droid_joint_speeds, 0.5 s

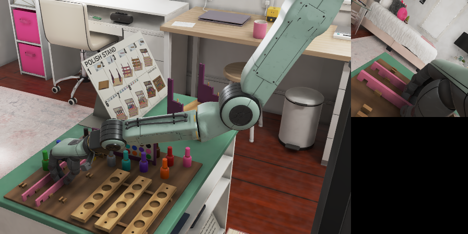R joints 6 20 59 -32 -34 42, 742 -124 32, 23 -12 -97, 85 -46 26, 7, tips 20 43 148, 31 69 150, 9 68 150, -13 48 80. Torso joints 706. Base. Camera 480 900 803, -6 -87 -48, -100 6 2

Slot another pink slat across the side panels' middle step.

[0.00, 0.00, 0.00, -0.01, 0.00, 0.01, 1.00, 0.002, 0.011, -0.003, -0.001, -0.006, -0.001, -0.002, -0.008, -0.003, 0.000, 0.000, -0.004, 0.000, 0.000, 0.000, 0.000]
